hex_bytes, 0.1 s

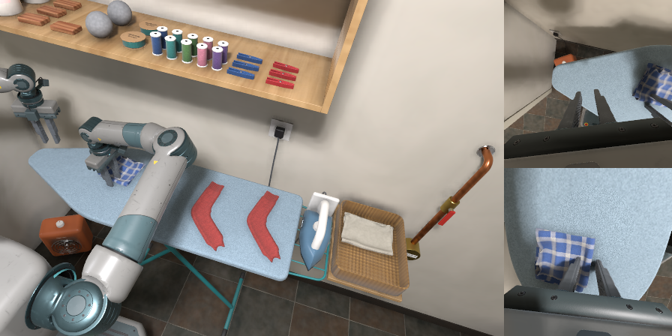R -436 951 790, 2 100 5, -32 5 -94, 35. L -668 843 873, 0 100 0, 100 0 8, 30. Base. Camera 1844, 8 72 69, 99 -11 0

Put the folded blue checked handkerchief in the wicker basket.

8007F2802800800800B8E800800800800800800C3B800800800
